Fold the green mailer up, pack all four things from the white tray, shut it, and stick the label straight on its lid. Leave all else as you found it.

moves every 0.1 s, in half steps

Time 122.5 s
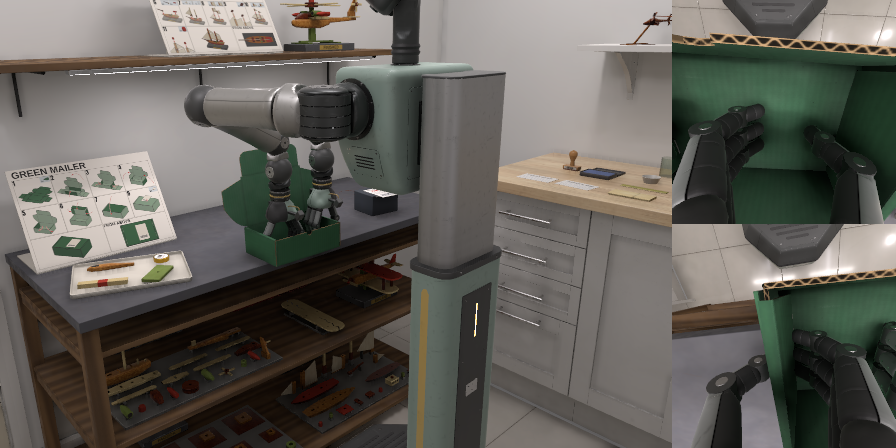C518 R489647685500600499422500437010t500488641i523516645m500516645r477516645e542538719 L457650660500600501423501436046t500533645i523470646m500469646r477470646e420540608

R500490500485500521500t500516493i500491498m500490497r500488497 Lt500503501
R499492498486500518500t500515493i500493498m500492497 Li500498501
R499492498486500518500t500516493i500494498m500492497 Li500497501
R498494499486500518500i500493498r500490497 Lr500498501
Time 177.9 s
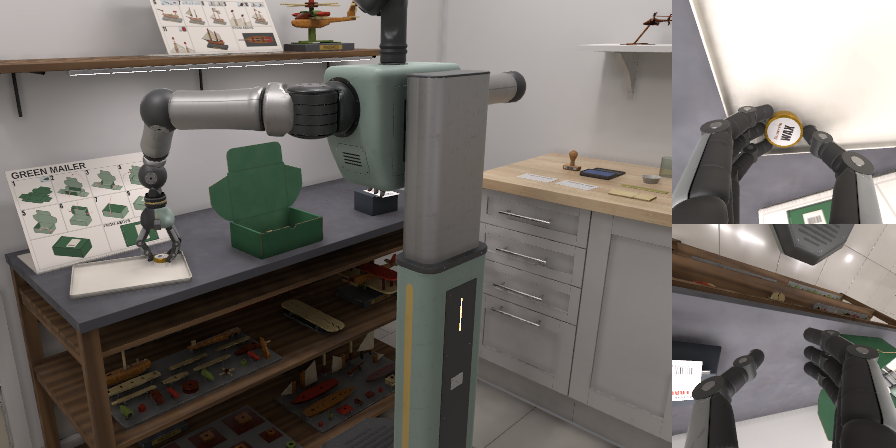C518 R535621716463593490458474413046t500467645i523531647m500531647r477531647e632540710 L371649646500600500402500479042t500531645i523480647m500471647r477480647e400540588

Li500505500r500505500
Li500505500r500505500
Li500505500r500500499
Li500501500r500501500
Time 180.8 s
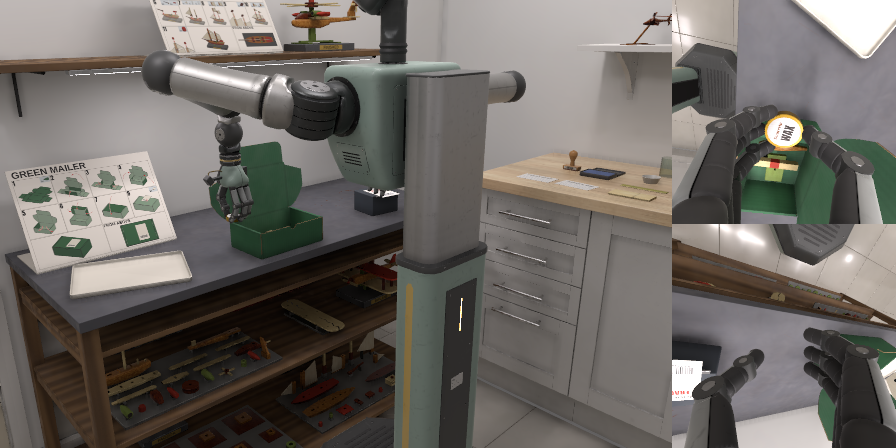C518 R535621716464593490458474413046t500467645i523531647m500531647r477531647e632540711 L426622655500600500425500566040t500529644i523484647m500472646r477484646e403519590

L585502576502510499500e536502600
L586502580500510500500e542506602
L584504581499508498500e550510600
L587506582501506498500e557510596
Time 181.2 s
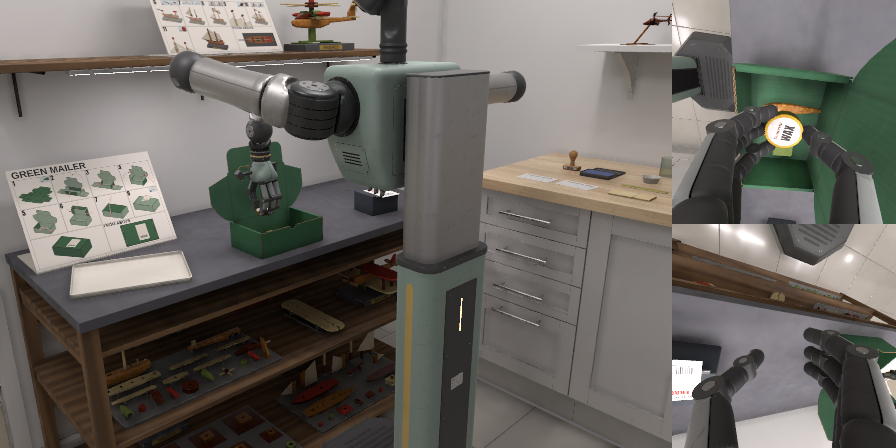C518 R535621716463593490458474413046t500467645i523531647m500531647r477531647e632540710 L445623673500600499430501571040t500529644i523484647m500472646r477484646e412520612

L585506583502504499500
L585506585502504499500
L578506580i500505498r500504499
L549504549
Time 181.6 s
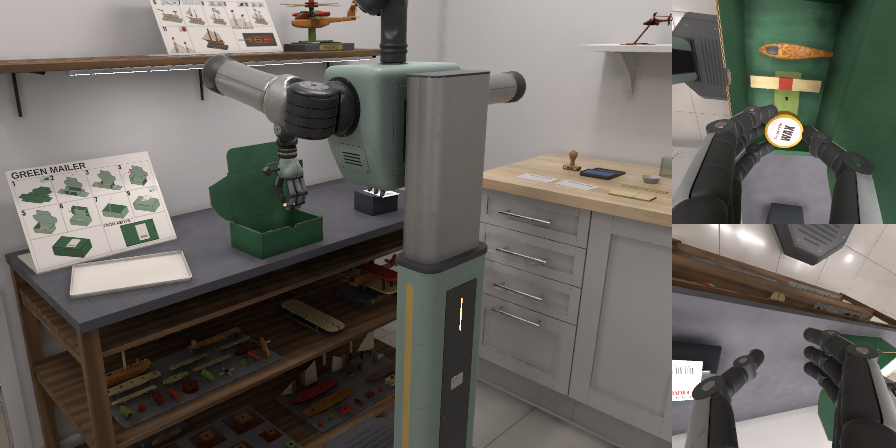C518 R535621716463593490458474413046t500467645i523531647m500531647r477531647e632540711 L463625692500600500431501573040t500529644i523484646m500472646r477484646e427524632

hold
hold
L496498493
hold
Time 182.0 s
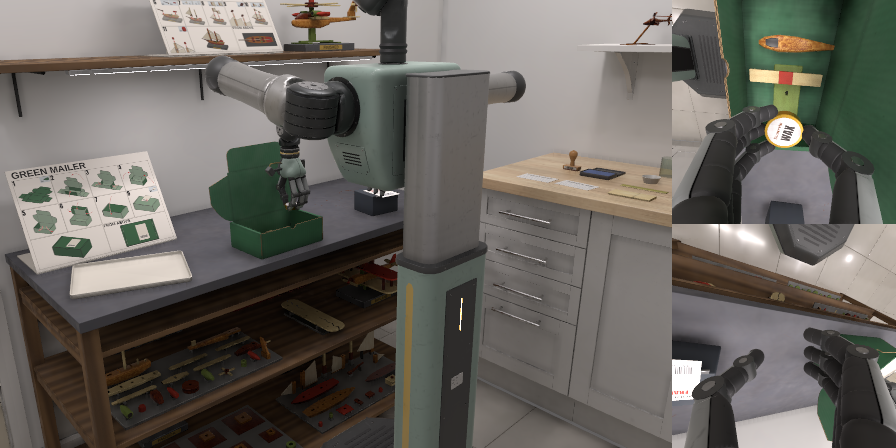C518 R535621716464593490458474413046t500467645i523531647m500531647r477531647e632540711 L463625692500600500431500573040t500529644i523484646m500472646r477484646e429524633

hold
hold
hold
hold
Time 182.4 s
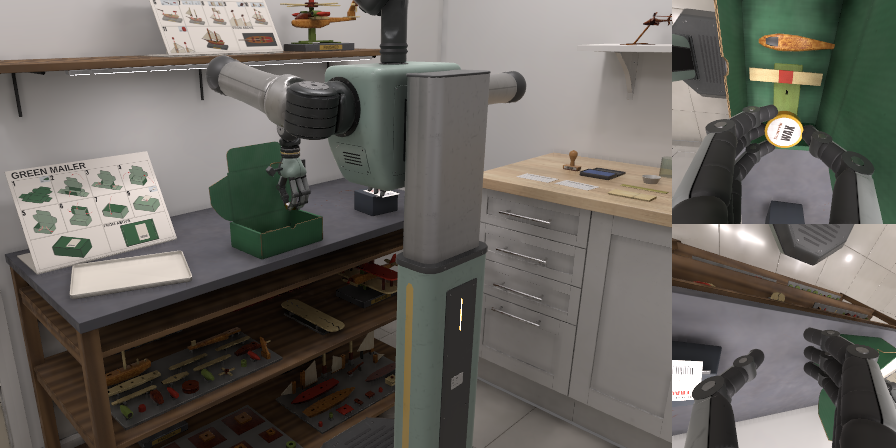C518 R535621716463593490458474413046t500467645i523531647m500531647r477531647e632540710 L463625692500600500431500573040t500529644i523484646m500472646r477484646e429524633

L499512496
L499526496
L499534496
L499536498
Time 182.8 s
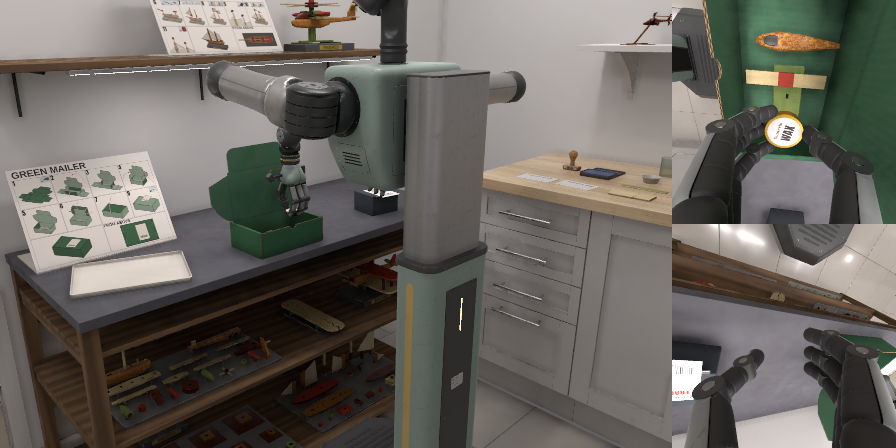C518 R535621716463593490458474413046t500467645i523531647m500531647r477531647e632540711 L463631692500600500431500573040t500529644i523484646m500472646r477484646e429527634

L499544498
L499548498
L499550498e511530511
L501546498e513528511
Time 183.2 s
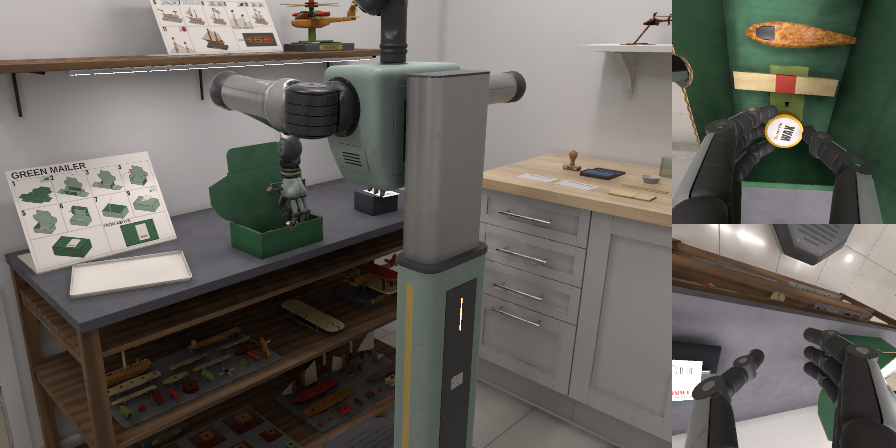C518 R535621716463593490458474413046t500467645i523531647m500531647r477531647e632540711 L463642692500600500431500573040t500529644i523484646m500472646r477484646e430534636

L501536496e506522507
L499522496
L499514496
L501508498t500493499i500504499m500504500r500503500
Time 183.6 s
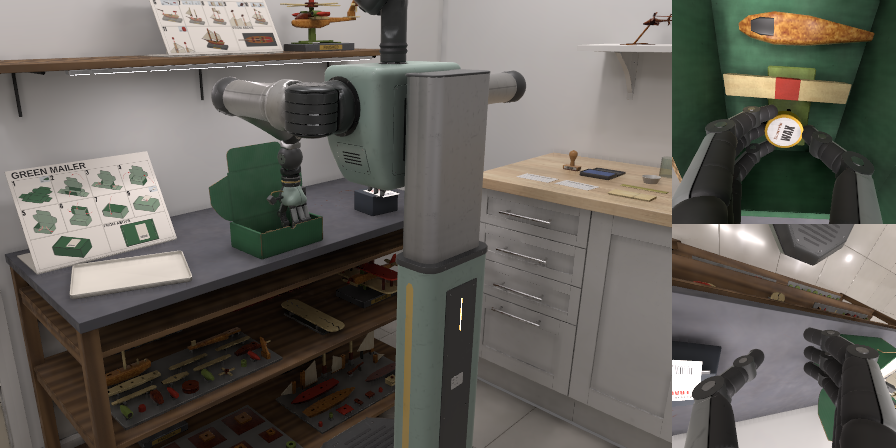C518 R535621716463593490458474413046t500467645i523531647m500531647r477531647e632540711 L463647692500600500431500573040t500529644i523484646m500472646r477484646e431537637

Lt500498500i500501500m500501500r500501500
Lt500501500i500499500m500499500r500499500
hold
Lt500501500i500499500m500499500r500499500
Li500498500m500499500r500498500
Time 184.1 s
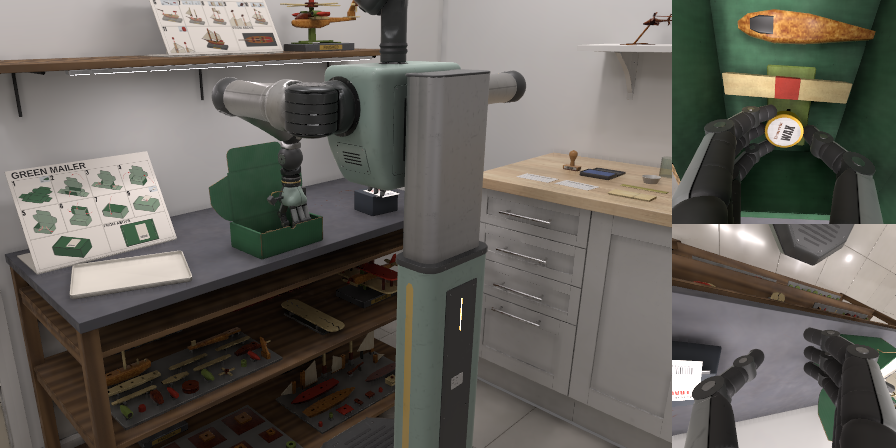C518 R535621716463593490458474413046t500467645i523531647m500531647r477531647e632540711 L463647692500600500431500573043t500531645i523483646m500471647r477483647e431538637

L499498496t500503500i500496500m500497500r500496500
Lt500507500i500489500m500493500r500489500
Lt500508500i500483500m500492500r500483500
Lt500506500i500485500m500495500
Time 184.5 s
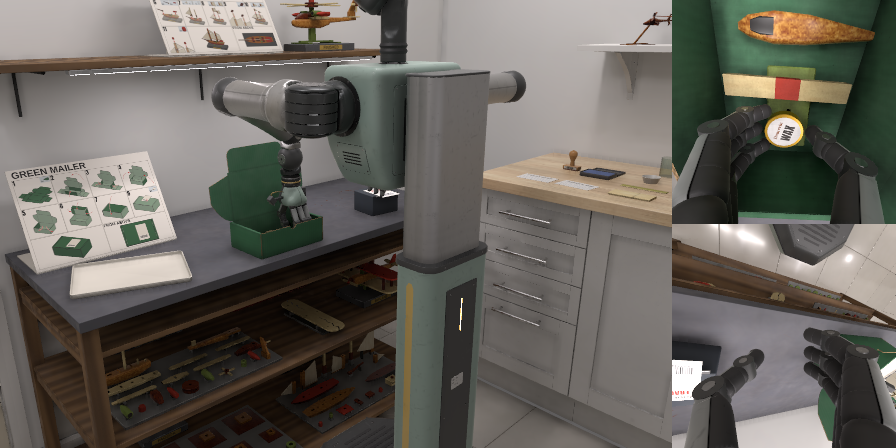C518 R535621716463593490458474413046t500467645i523531647m500531647r477531647e632540711 L463647692500600500431500573052t500536645i523474647m500466647r477474647e431538637

Lt500502500i500491500m500498500r500492500
Li500497500m500501500
Lt500498500m500502500
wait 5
L499498496
hold
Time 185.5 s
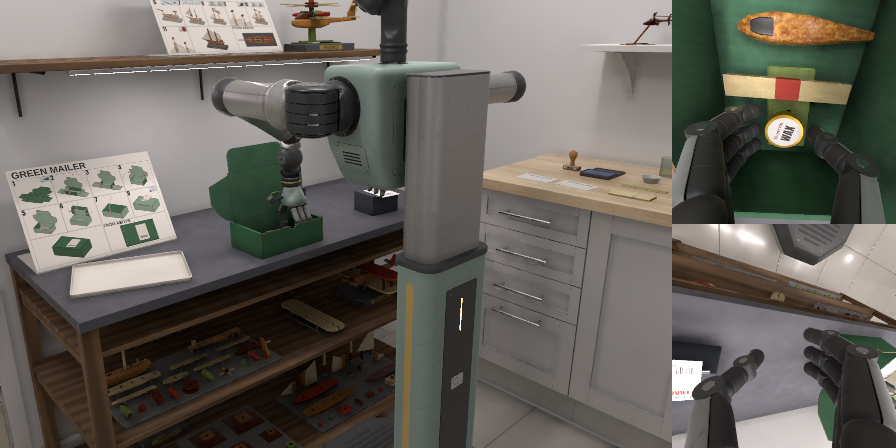C518 R535621716463593490458474413046t500467645i523531647m500531647r477531647e632540711 L463647692500600500431500573054t500536645i523466647m500465647r477466647e431537636

hold
hold
R461490500506468509500m500499500r500499500 L499470498
R421482505513438517500t500504499i500498499m500498499r500497499 L499440498
R405480507516426521500t500502500i500498500m500498500r500498500 L499424496
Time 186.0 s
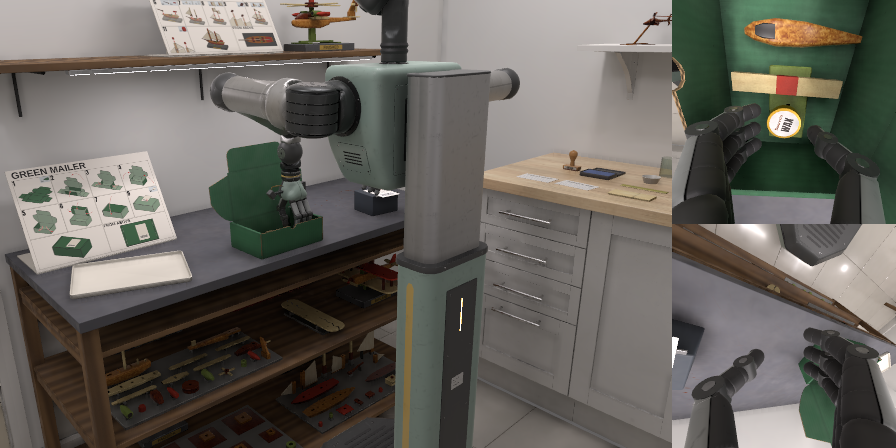C518 R527619717460591486481477405045t500468645i523530647m500530647r477530647e626537716 L463641692500600500431500573054t500536645i523466647m500465647r477466647e430534635

R405480507516424521500i500499500e417468554 L501418496
R405478507516422522500t500504499i500498500m500497500r500497500e408462550 L504416493
R408476506516424522500t500501500i500500501m500499500r500499500 L507424488t500498500i500502500m500502500r500502500
R408478506516426521500t500504500i500498500m500498500r500498500 L501440479502500499500t500495500i500505500m500505500r500505500
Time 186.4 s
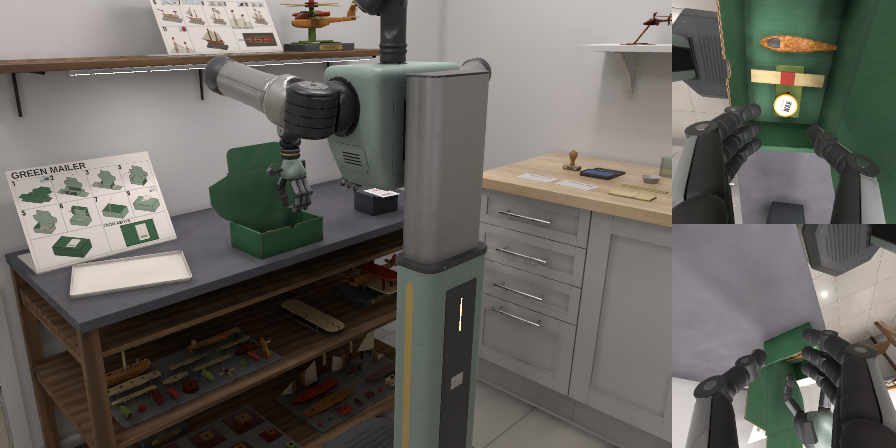C518 R508616719458587474533488407040t500470645i523529646m500528647r477528647e606530727 L463625691500600500431500573053t500536645i523466647m500465647r477466647e428523632

R414480505514434519500t500500501i500499500m500499500r500501500 L490460470503500495500
R449488502508462512500r500501500 L474472457508500490500t500495500i500505500m500505500r500505500
R483494498504488505500t500499500r500501500 L458474443513500486500t500498500i500501500m500501500r500501500e431490415
R501496496t500499500 L445476428516502483500t500494499i500503500m500503500r500503500
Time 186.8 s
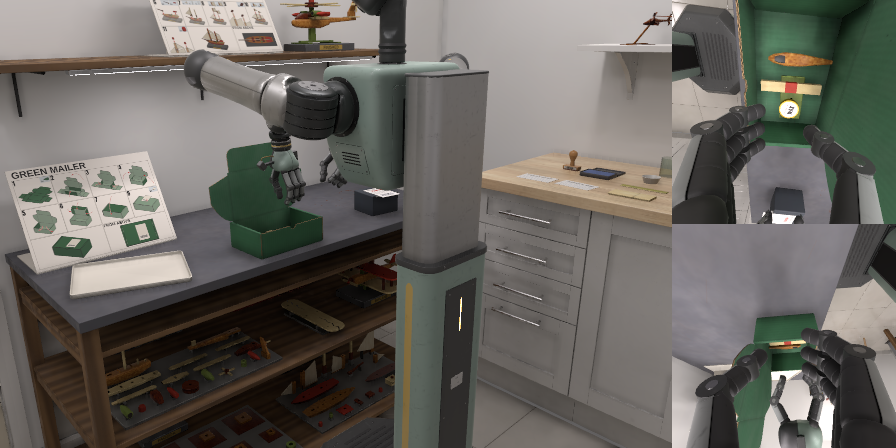C518 R494613720461585464567500426039t500471645i523528647m500527647r477528647e593527731 L458616683506600506431500572044t500532645i523471647m500470647r477471647e417519619

L436480416519502478500t500499500i500501500m500501500r500501500
Rm500501500 L423486409522502475500t500496499i500502499m500502499r500503499e423516324
L416490405522502473500t500500501i500501500m500501500r500501500e445520314
L414492403524502473500
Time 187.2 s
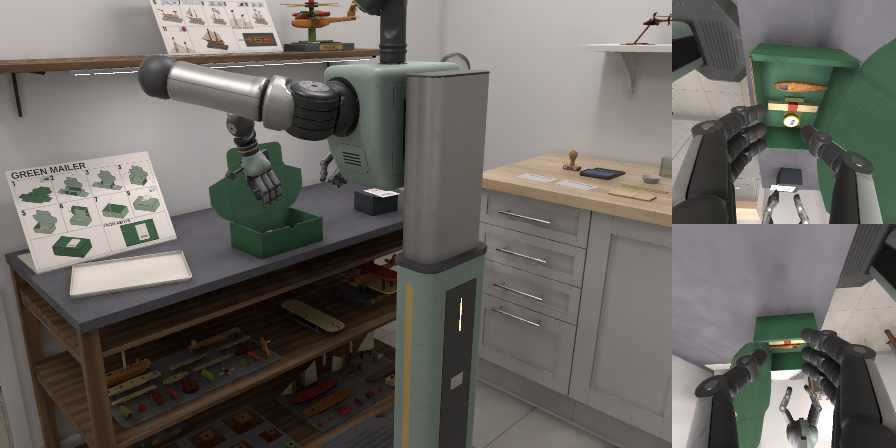C518 R494613720460585465567500426039t500471645i523528647m500528647r477528647e594527730 L442613664524595522432500574039t500529645i523472646m500472646r477473646e401522581

L411496400524502473500t500501500r500499500
L419498408522502475500
L452498447513500486500
L485500483
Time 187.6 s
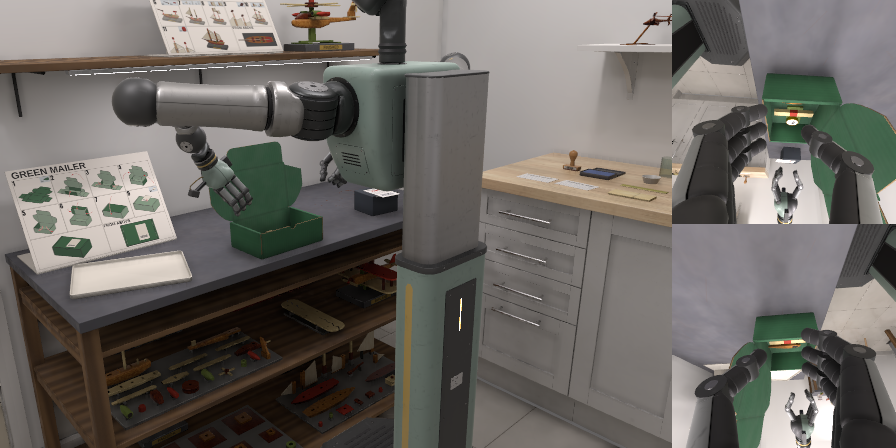C518 R494612719460585465567501426040t500471645i523528647m500528647r477528647e594527731 L427612646539585536433499574040t500530645i523472647m500472647r477472646e401531548

L501500502500500500500
hold
L502498499
hold
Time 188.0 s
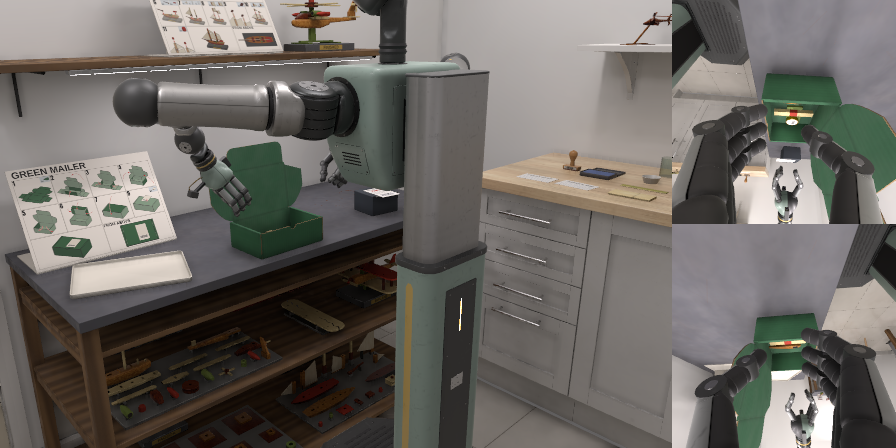C518 R494613720460585465567500426040t500471645i523528647m500528647r477528647e594527731 L427612647539585536433500574040t500530645i523472647m500472647r477472646e401531547

hold
R499498498
hold
hold
